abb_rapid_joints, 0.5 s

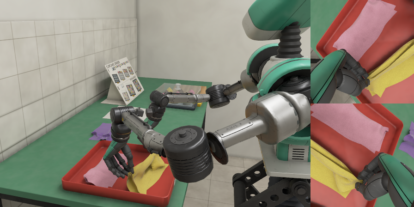R joints 52 33 -57 99 48 -90 56, 467 -90 53, -42 9 -90, 90 -4 -42, 0, tips 16 31 123, 21 44 123, 4 43 123, -12 47 122, -28 88 110. L joints 72 35 -76 86 69 -78 34, 508 104 68, -45 6 -89, -85 27 45, 0, tips 17 -31 123, 21 -46 124, 5 -43 123, -12 -47 122, -28 -49 110. Torso joints 279. Base. Camera 216 901 585, 23 -93 -30, -97 -25 2
T_ROB_R: MoveAbsJ [51.6,33.4,-57.0,99.3,48.0,-90.0,56.5], vmax, fine, tool0;
T_ROB_R: g_MoveTo 0.0;
T_ROB_R: Set_thumb [15.9,31.4,122.7];
T_ROB_R: Set_index [20.6,44.1,123.3];
T_ROB_R: Set_middle [4.3,43.2,123.4];
T_ROB_R: Set_ring [-12.5,46.6,121.6];
T_ROB_R: Set_little [-27.9,87.6,109.8];
T_ROB_L: MoveAbsJ [71.8,34.7,-76.0,85.9,68.6,-78.0,33.8], vmax, fine, tool0;
T_ROB_L: g_MoveTo 0.0;
T_ROB_L: Set_thumb [16.6,-31.2,123.4];
T_ROB_L: Set_index [20.6,-45.6,124.0];
T_ROB_L: Set_middle [4.6,-42.5,123.3];
T_ROB_L: Set_ring [-12.3,-47.3,121.8];
T_ROB_L: Set_little [-27.6,-48.8,109.6];
Set_torso [278.7];
Set_base [0.0,0.0,0.0];

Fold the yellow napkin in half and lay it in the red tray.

T_ROB_R: MoveAbsJ [50.2,34.2,-58.1,101.0,43.0,-87.1,58.9], vmax, fine, tool0;
T_ROB_R: Set_thumb [19.7,61.7,108.8];
T_ROB_R: Set_index [18.3,27.3,113.8];
T_ROB_R: Set_middle [4.7,36.3,119.3];
T_ROB_R: Set_ring [-12.5,46.8,121.7];
T_ROB_R: Set_little [-27.2,87.9,109.8];
T_ROB_L: MoveAbsJ [70.2,35.1,-76.4,85.8,65.5,-73.2,32.9], vmax, fine, tool0;
T_ROB_L: Set_thumb [19.4,-67.0,106.3];
T_ROB_L: Set_index [18.5,-26.7,113.6];
T_ROB_L: Set_middle [4.7,-36.4,119.1];
Set_base [0.0,0.1,0.0];
